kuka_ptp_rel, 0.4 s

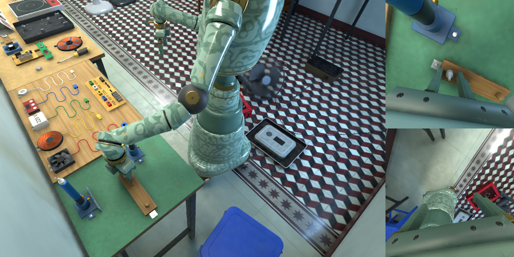R joints 4 -3 -4 108 51 -141 57, 355 -208 873, 0 0 -100, 0 -100 0, 110. L joints 20 48 -12 54 78 -89 -116, 378 584 827, 0 0 -100, -85 53 0, 34. Torso joints 443. Base. Camera 88 982 1625, 5 -62 -78, -100 -8 0

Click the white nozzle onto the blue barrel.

L: PTP_REL {A1 0.19, A2 -0.04, A3 -0.03, A4 -0.18, A5 0.01, A6 -0.07, A7 -0.09}
L: GRIP(0.2)
